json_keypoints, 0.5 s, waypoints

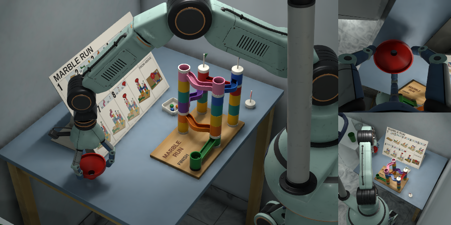R 440 381 77, 0 1 -100, 17 -98 -1, 83, tips 0 -53 146, 42 24 146, -41 23 146. Base. Camera -413 1120 1202, 47 -60 -65, -80 -61 -1
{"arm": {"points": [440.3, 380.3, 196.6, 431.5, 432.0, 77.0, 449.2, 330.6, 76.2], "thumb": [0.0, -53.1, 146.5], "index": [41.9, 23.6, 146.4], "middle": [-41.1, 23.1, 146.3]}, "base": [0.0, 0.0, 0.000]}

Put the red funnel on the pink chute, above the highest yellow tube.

{"arm": {"points": [422.8, 325.2, 296.4, 414.0, 369.4, 176.7, 430.8, 282.3, 176.1], "thumb": [0.0, -45.1, 146.4], "index": [29.1, 17.0, 145.0], "middle": [-29.5, 17.7, 144.9]}, "base": [-0.2, -0.1, 0.000]}
